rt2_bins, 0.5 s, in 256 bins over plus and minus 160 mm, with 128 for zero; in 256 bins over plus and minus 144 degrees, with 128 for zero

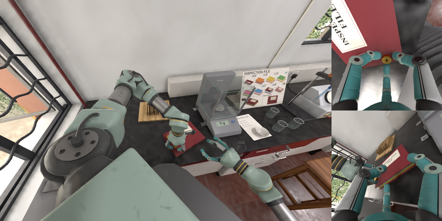R 466 88 979, 20 97 -15, 16 -19 -97, 69, tips 0 -8 147, 53 28 147, -51 30 147. L 348 223 922, 0 1 -100, -6 -100 -1, 31, tips 0 23 146, 20 -12 146, -20 -12 146. Base. Head 43 45. Camera 85 56 1528, 51 48 -71, 68 -73 0

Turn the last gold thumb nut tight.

0 128 128 128 128 128 128 131 128 128 128 128 128 128 128 128 128 128 128 128 128 128 182 201 128 128 128 128 128 128 128 128 128 128 128 128 128 128
